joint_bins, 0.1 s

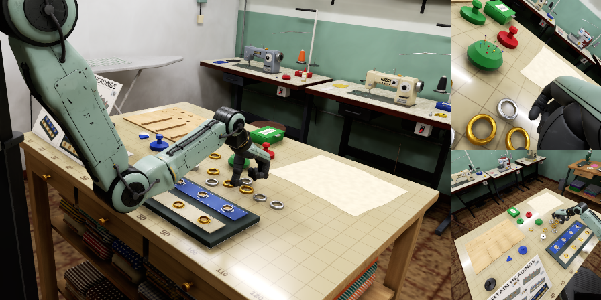R joints -57 17 95 -1 -75 2, 399 518 25, -1 0 -100, 57 82 0, 30, tips 21 22 130, 22 90 131, 7 52 90, -14 48 80. Torso joints 704. Base. Camera 540 -622 595, -18 91 -37, 97 22 7

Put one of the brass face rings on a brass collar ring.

128 127 124 128 133 128 67 128 128 128 128 128 128 128 128 128 128 128 128 128 128 128 128
